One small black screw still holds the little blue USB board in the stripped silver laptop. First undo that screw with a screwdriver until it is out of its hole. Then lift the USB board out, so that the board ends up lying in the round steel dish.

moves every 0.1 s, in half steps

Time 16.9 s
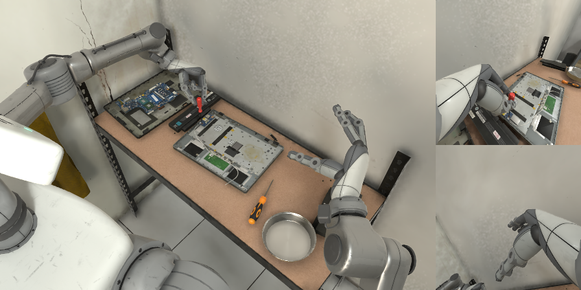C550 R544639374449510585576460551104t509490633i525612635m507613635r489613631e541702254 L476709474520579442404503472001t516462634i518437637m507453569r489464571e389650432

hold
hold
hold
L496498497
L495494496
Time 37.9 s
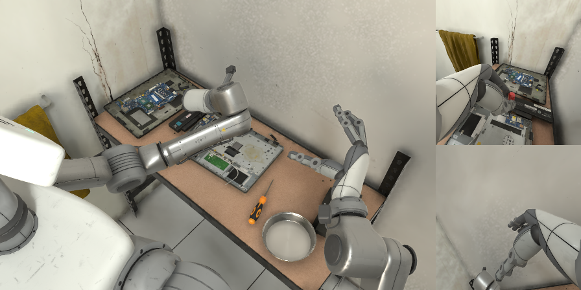C550 R544639373449510585576460551104t509490633i525612635m507613635r489613631e541702254 L476707471505579561599504487001t517462634i518437637m507452569r489464571e432689391

L487492505500574500500e369558539
L485498506500592500500e347552539
L488500506499604498500e335542534
L490498507499610498500e340528522
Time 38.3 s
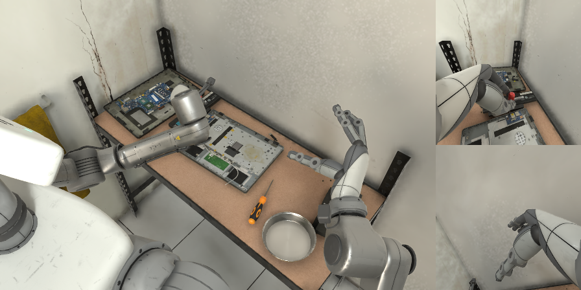C550 R544639374449510585576460551104t509490633i525612635m507613635r489613631e541702254 L476707472542579544569504427001t517462634i518437637m507452569r489464571e401700399

L491496509500610500500e347506526
L493496513500612500500e351474539
L495496512499610498500e363442553
L497494511498604496500e389416564
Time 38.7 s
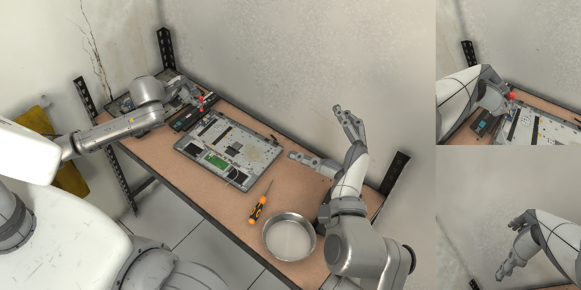C550 R544639374449510585576460551104t509490633i525612635m507613635r489613631e541702254 L476707472560580500496503400001t517462634i518437637m507452569r489464571e371695407

L499494512498598496500e419394574
L498492514498590496500e456386572
R499498498 L498490514498582496500e497404560
L500490513498576496500e538422550
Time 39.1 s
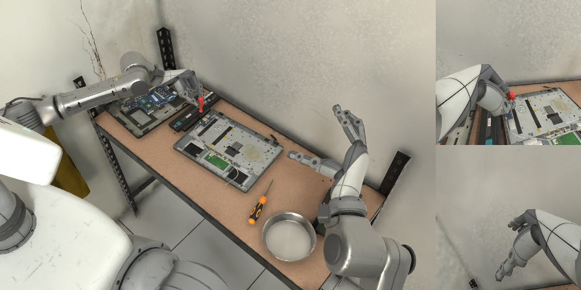C550 R544639374449510585576460551104t509490633i525612635m507613635r489613631e541702254 L476708473548579463437502422001t517462634i518437637m507452569r489464571e361675421

L506490511499578498500e579438544
L509488509501580497500
L511488503499568498500
L507488501499548498500
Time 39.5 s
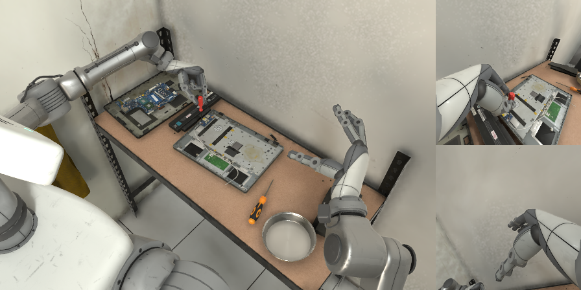C550 R544639374449510585576460551104t509490633i525612635m507613635r489613631e541702254 L477707474525579444407503463001t517462634i518437637m507452569r489464571e381664428

L504492498500528500500
hold
L497496499500502500500
hold
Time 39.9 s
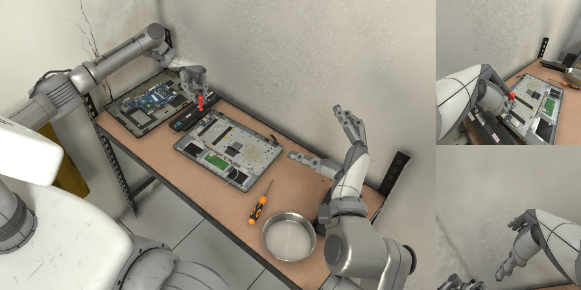C550 R544639373449510585576460551104t509490633i525612635m507613635r489613631e541702254 L477706474520579442404503471001t517462634i518437637m507452569r489464571e389660429

hold
L498504496
L498510496
L497512499
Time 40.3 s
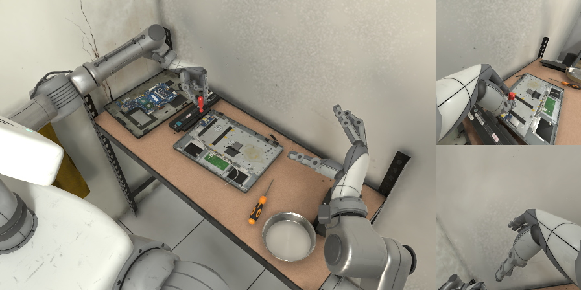C550 R544639373449510585576460551104t509490633i525612635m507613635r489613631e541702254 L477708474520579442404503471001t517462634i518437637m507452569r489464571e390661429

L497510499
L496508500500490500500
L495504498500476500500
L489504497501456502500
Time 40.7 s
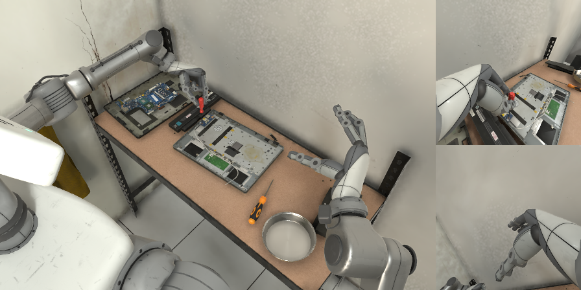C550 R544639373449510585576460551104t509490633i525612635m507613635r489613631e541702254 L477709474525579443407503464001t517462634i518437637m507452569r489464571e385663428

L487506496501438502500e383534482
L487506493500428500500e386530476
L489506488501426497500e409540468
L493506483501426497500e443568455
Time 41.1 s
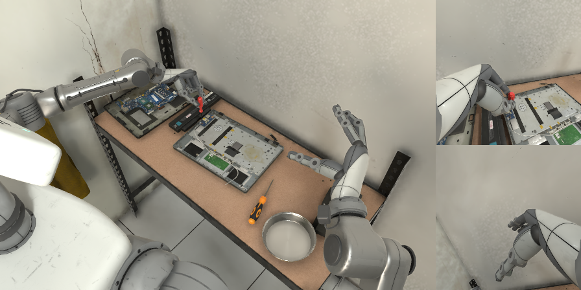C550 R544639373449510585576460551104t509490633i525612635m507613635r489613631e541702254 L476709474549580465440503420001t517462634i518437637m507452569r489464571e363670424

L496506484501426497500e480596440
L497506486501424497500
L497506486501416497500
L497504486501408497500
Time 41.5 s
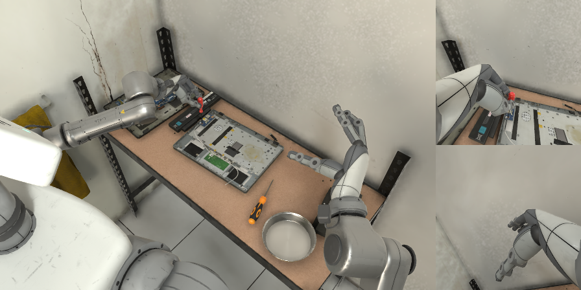C550 R544639374449510585576460551104t509490633i525612635m507613635r489613631e541702254 L476709473561579498493503400001t517462634i518437637m507452569r489464571e364690410

L500504487500402500500e607580433
L502504487500400500500e626552448
L504504487500400500500e638528458
L506504486501402502500e646506465
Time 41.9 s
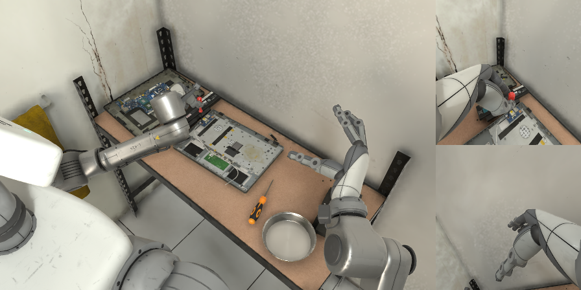C550 R544639373449510585576460551104t509490633i525612635m507613635r489613631e541702254 L475709472548578539560503420001t517462634i518437637m507452569r489464571e388703399

L509504486501402502500e653482470
L510504488501402502500e655460478
L509504491499410503500e638438496
L509502495498418501500e628428494
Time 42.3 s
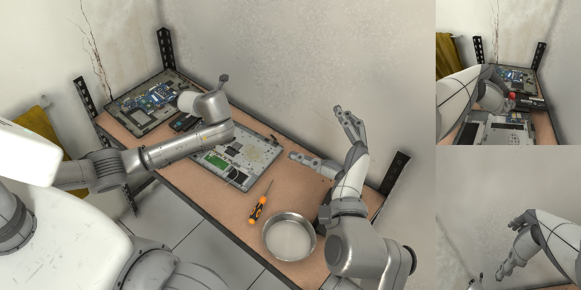C550 R544639373449510585576460551104t509490633i525612635m507613635r489613631e541702254 L476709472514578561597503474001t517462634i518437637m507452569r489464571e418696395

L505502497500436500500e615436479
L504502495498454501500e592448473
L500498496498474501500e560464480
L498490496
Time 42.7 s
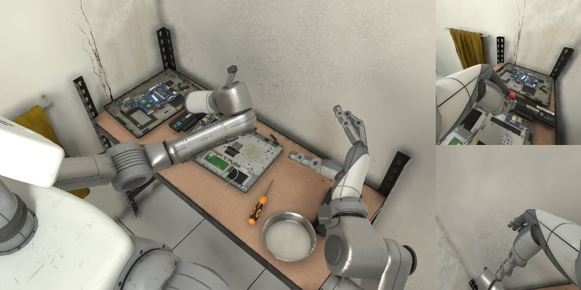C550 R544639373449510585576460551104t509490633i525612635m507613635r489613631e541702254 L476709471496579561600504502001t517462634i518437637m507452569r489464571e436685391

L495486498500508500500
L493488499500524500500e463530506
L490490503502546499500e420548524
L488492504502568499500e382556537
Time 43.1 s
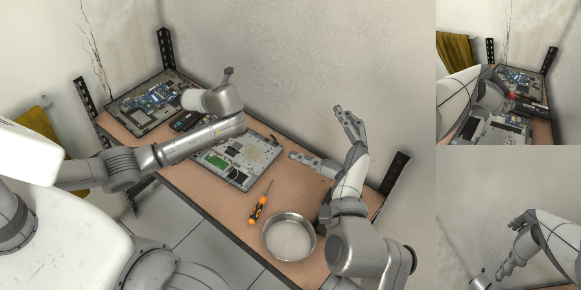C550 R544639373449510585576460551104t509490633i525612635m507613635r489613631e541702254 L476706472511579561598503478001t517462634i518437637m507452569r489464571e428691392

L487496505500586500500e352554541
L486498507498600501500e339544537
L488500506498608501500e338534523
L490498507499612498500e342514521
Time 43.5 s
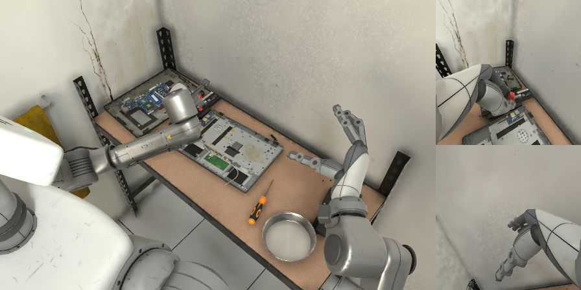C550 R544639373449510585576460551104t509490633i525612635m507613635r489613631e541702254 L476707472548580537558504418001t517462634i518437637m507452569r489464571e396701400

L492496511501612497500e347486535
L496494513501610497500e358452551
L498494513499604498500e381424562
L498494510498598496500e410400569
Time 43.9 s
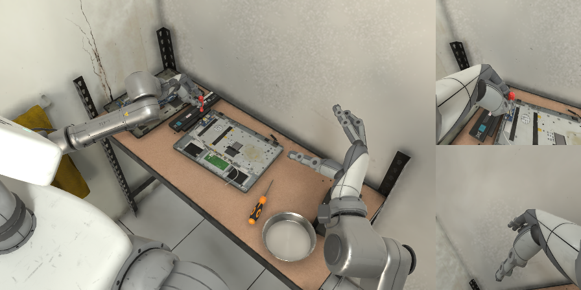C550 R544639374449510585576460551104t509490633i525612635m507613635r489613631e541702254 L476707473559580493483503401001t517462634i518437637m507452569r489464571e367692409

L498494513498592496500e442384575
L497492515498586496500e487398566
L499490516499582498500e530416554
L506490511499580498500e571432546
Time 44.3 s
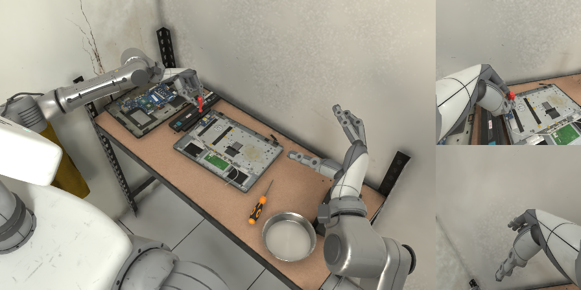C550 R544639374449510585576460551104t509490633i525612635m507613635r489613631e541702254 L476708474544580458429502430001t517462634i518437637m507452569r489464571e363672422

L509488509499580498500
L511488503498572496500
L509490500499554498500
L504492498500532500500
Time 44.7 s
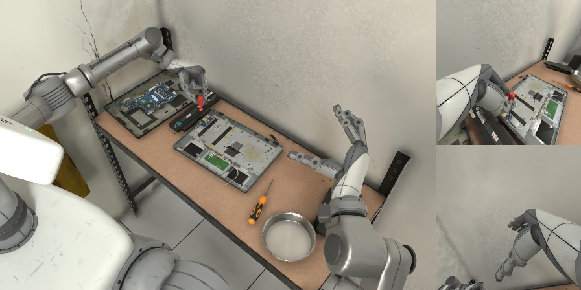C550 R544639374449510585576460551104t509490633i525612635m507613635r489613631e541702254 L477707474522579442405503468001t517462634i518437637m507452569r489464571e385662428

hold
hold
L497498499500500500500
L499498498
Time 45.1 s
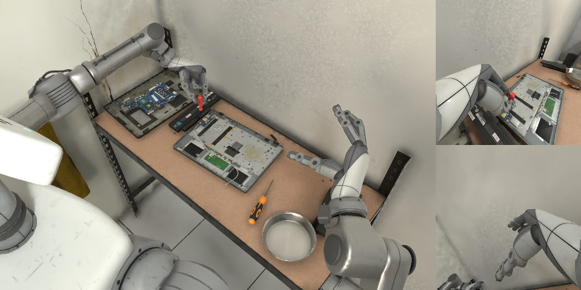C550 R544639373449510585576460551104t509490633i525612635m507613635r489613631e541702254 L477706474520579442404503471001t517462634i518437637m507452569r489464571e389660429

hold
hold
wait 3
L496506497
L496512497
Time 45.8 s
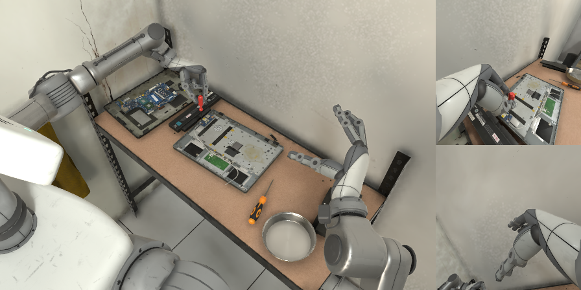C550 R544639373449510585576460551104t509490633i525612635m507613635r489613631e541702254 L477707474520579442404503471001t517462634i518437637m507452569r489464571e389660429

L497512499
L497510499500498500500
L495508498500488500500
L492504497502472499500
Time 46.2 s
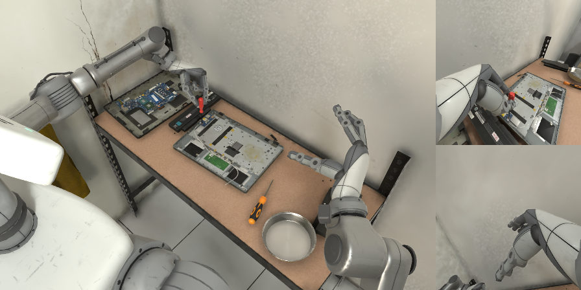C550 R544639373449510585576460551104t509490633i525612635m507613635r489613631e541702254 L477709474522579442405503468001t517462634i518437637m507452569r489464571e388662428

L489506497500452500500
L487506496500436500500
L487506493500428500500
L491508487499426498500
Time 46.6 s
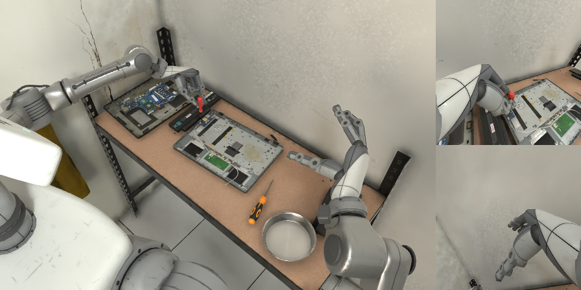C550 R544639373449510585576460551104t509490633i525612635m507613635r489613631e541702254 L476709475543580457427502432001t517462634i518437637m507452569r489464571e366669425

L493508483499426498500
L495506482501424497500
L499506485501420497500
L498506488502412499500
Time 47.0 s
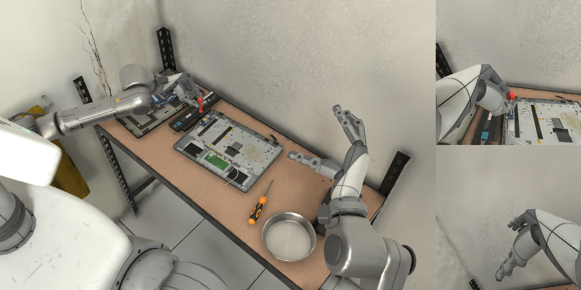C550 R544639373449510585576460551104t509490633i525612635m507613635r489613631e541702254 L476709473560579486474503404001t517462634i518437637m507452569r489464571e361686413

L497506486500406500500
L499506485500402500500
L503506485500402500500e632550447
L506504486501400502500e642522460
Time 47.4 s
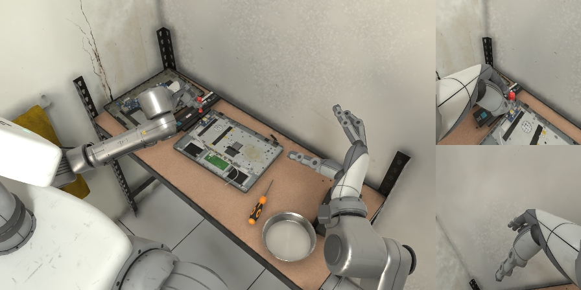C550 R544639373449510585576460551104t509490633i525612635m507613635r489613631e541702254 L475709472556579527541503409001t517462634i518437637m507452569r489464571e383702400

L507504487501400502500e650498467
L508504489501402502500e653476473
L509504491499404503500e651452482
L510504493499412503500e632432499
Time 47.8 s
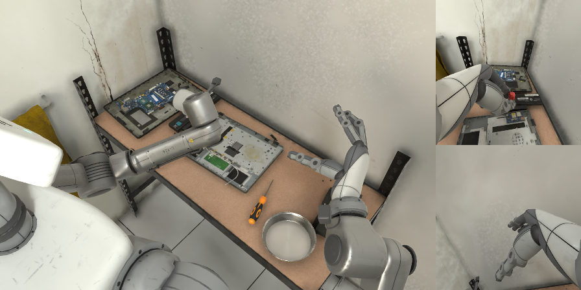C550 R544639373449510585576460551104t509490633i525612635m507613635r489613631e541702254 L475709472525579557590503457001t517462634i518437637m507452569r489464571e413699394

L509502495501422502500e623428490
L503502496500440500500e605440477
L503502494498460501500e581452474
L500496496498480501500
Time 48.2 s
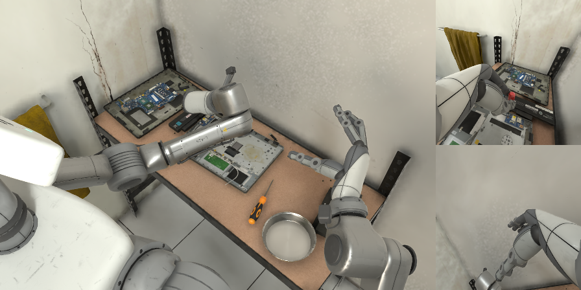C550 R544639373449510585576460551104t509490633i525612635m507613635r489613631e541702254 L476709471497578562600503500001t517462634i518437637m507452569r489464571e434686391

L496490497e520490492
L494486501500512500500e487514498
L494488501500532500500e453536509
L490488503502554499500e405550529
